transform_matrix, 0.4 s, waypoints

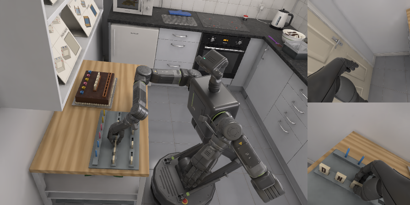R 586 64 44, 8 19 -98, 97 -25 3, 4, tips 15 39 124, 24 57 125, 6 58 125, -10 40 64, -21 39 58. L 343 433 258, 0 -1 -100, -91 -42 0, 96, tips 15 12 123, 21 -106 124, 4 -106 125, -13 -107 122, -28 -104 102. Base. Camera 726 831 999, -30 -71 -64, -95 28 12
right matrix: 0.239 0.967 0.083 0.586 0.949 -0.251 0.192 0.064 0.206 0.033 -0.978 0.044; gripper: 0.004; thumb: 0.015 0.039 0.124; index: 0.024 0.057 0.125; middle: 0.006 0.058 0.125; ring: -0.010 0.040 0.064; little: -0.021 0.039 0.058
left matrix: 0.422 -0.907 0.000 0.343 -0.907 -0.422 -0.010 0.433 0.009 0.004 -1.000 0.258; gripper: 0.096; thumb: 0.015 0.012 0.123; index: 0.021 -0.106 0.124; middle: 0.004 -0.106 0.125; ring: -0.013 -0.107 0.122; little: -0.028 -0.104 0.102
base: 0.000 0.000 0.000

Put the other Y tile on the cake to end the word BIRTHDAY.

right matrix: 0.239 0.967 0.084 0.583 0.949 -0.251 0.192 0.041 0.207 0.033 -0.978 0.093; gripper: 0.000; thumb: 0.017 0.054 0.119; index: 0.022 0.049 0.123; middle: 0.006 0.051 0.122; ring: -0.010 0.040 0.060; little: -0.021 0.040 0.054
